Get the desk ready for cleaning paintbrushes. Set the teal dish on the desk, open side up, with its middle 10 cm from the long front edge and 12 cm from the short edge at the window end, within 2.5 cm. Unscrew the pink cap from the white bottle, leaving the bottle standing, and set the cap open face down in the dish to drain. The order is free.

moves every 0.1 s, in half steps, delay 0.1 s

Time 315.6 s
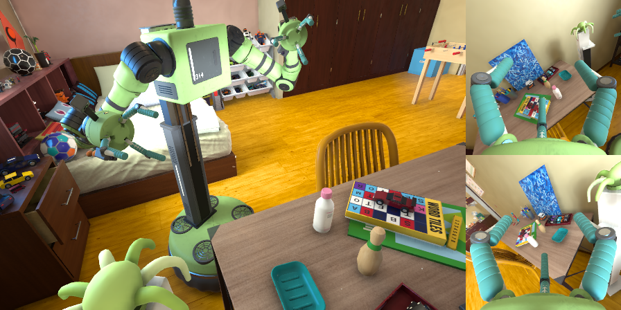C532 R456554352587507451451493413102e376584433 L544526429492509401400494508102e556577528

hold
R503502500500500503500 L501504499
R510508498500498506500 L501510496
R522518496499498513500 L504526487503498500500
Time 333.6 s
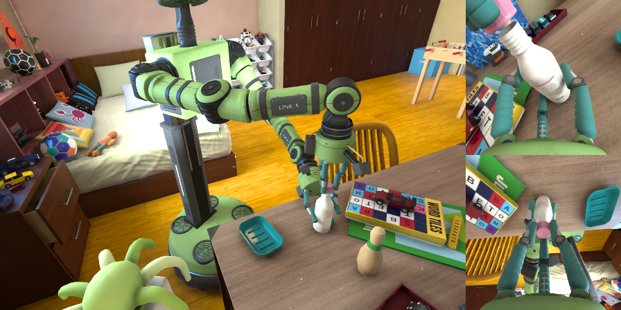C532 R552600367500600500432500427025e488550392 L555628365509527404400500491061e535599487

R441500487 L501498499500500500507
R421514486 L503492500
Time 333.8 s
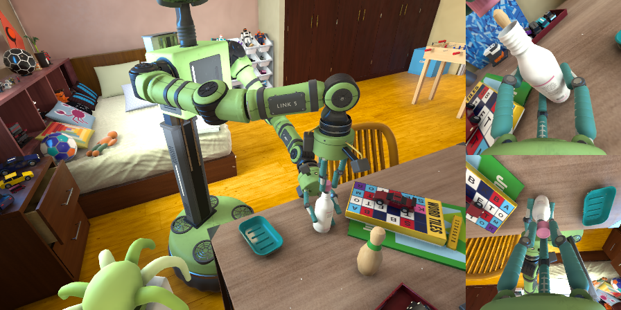C532 R551599367500600500432500427025e485550389 L555628365509528404400500491065e535599487

R407532483
R401550484 L501490501500500500510
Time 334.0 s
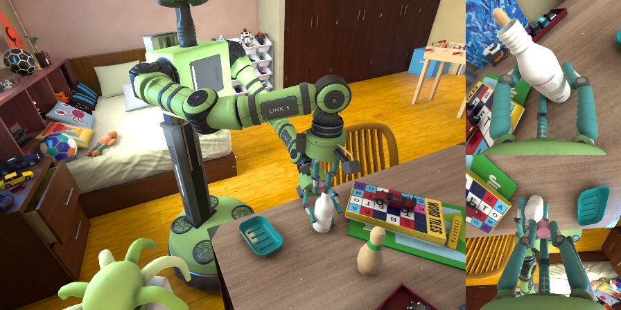C532 R545599365500600499432500427025e478554383 L555628365509528404400500491068e535599487

R399566484 L499494507
R399578484 L498494517
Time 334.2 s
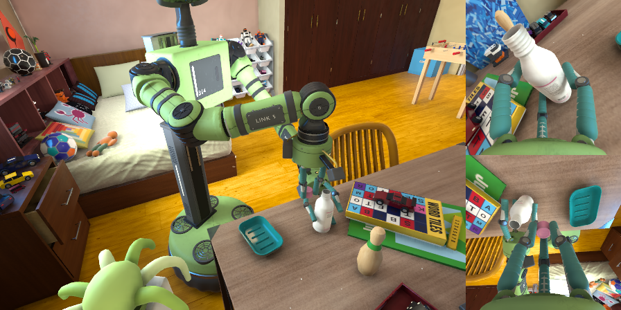C532 R537602364500600499432500427025e470558378 L556627365509528404400500491072e535599487

R396584484 L497492533
R397584485 L495486547
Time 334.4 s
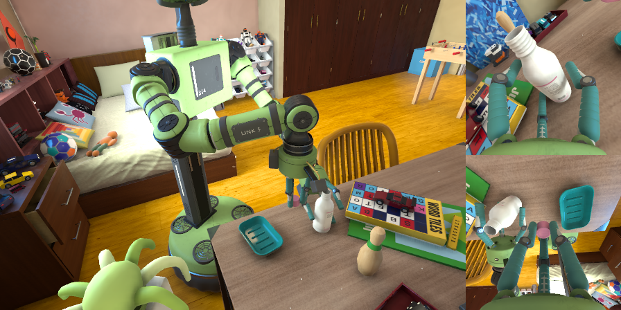C532 R529608363500600500432500427025e461563374 L555626366509528404400500491078e534600488

R406580485e400532480 L493482564
R417574487 L492478574
